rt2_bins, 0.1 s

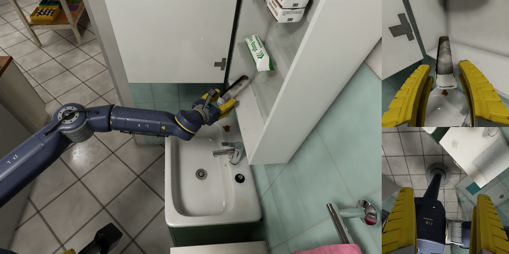R 351 -101 1421, 0 0 -100, 6 -100 0, 110. L 971 212 1229, 95 19 -23, 19 -98 0, 55. Camera 488 -190 1851, 37 48 -79, 79 -61 0

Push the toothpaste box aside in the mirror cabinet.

0 128 128 128 128 128 128 0 128 128 126 128 125 128 116
